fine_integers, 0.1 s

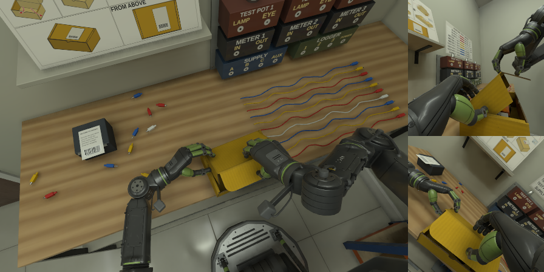R 392 -3 970, 17 1 -99, 98 12 17, 43, tips 15 18 124, 21 76 125, 4 76 125, -12 77 122, -28 79 109. L 469 105 892, -19 -86 -48, -53 50 -68, 34, tips 25 -25 124, 21 -75 125, 4 -73 125, -13 -70 121, -28 -70 109. Base. Camera 275 190 1539, 40 -15 -90, -38 -93 -1
39246,-301,97019,20008,22595,1769,4343,1510,1756,12440,2073,7586,12498,374,7611,12504,-1225,7701,12187,-2762,7875,10897,46947,10536,89162,5436,-23181,12675,3431,2542,-2499,12368,2106,-7546,12547,418,-7314,12507,-1280,-6960,12147,-2762,-7024,10905,0,0,0

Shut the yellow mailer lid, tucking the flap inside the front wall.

39916,-409,95448,19859,22647,1923,4378,1526,1765,12406,2144,7564,12550,376,7603,12499,-1224,7716,12189,-2759,7892,10896,47013,10379,88530,5473,-23265,12646,3790,1492,-1970,12452,2083,-7337,12521,414,-7134,12441,-1277,-6960,12143,-2760,-7006,10903,0,-7,2
